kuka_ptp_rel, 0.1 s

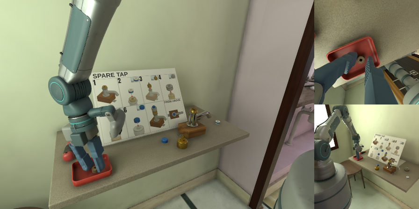R joints -32 60 86 -5 46 -105, 523 285 27, -14 -16 -98, -62 -76 21, 26. Torso joints 262. Base. Camera 98 324 381, 82 -46 -36, -48 -88 2

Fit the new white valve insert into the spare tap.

PTP_REL {A1 0.77, A2 -2.02, A3 1.39, A4 -0.03, A5 0.50, A6 -0.30}
GRIP(30.1)
